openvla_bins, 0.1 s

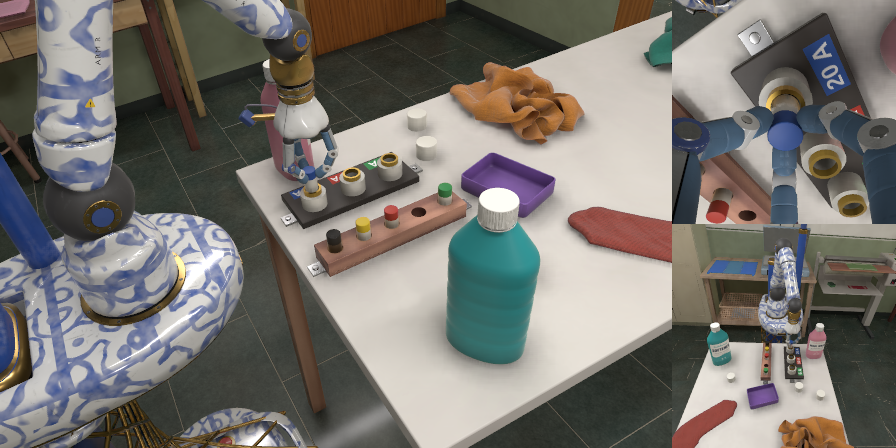R -48 -94 999, 10 75 65, 55 -59 59, 19, tips 0 -17 146, 16 9 146, -15 9 146. Base. Camera 669, -11 -75 -65

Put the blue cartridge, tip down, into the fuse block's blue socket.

128 131 131 128 128 128 7 128 128 128 128 128 128 128 128 128 128 128 128
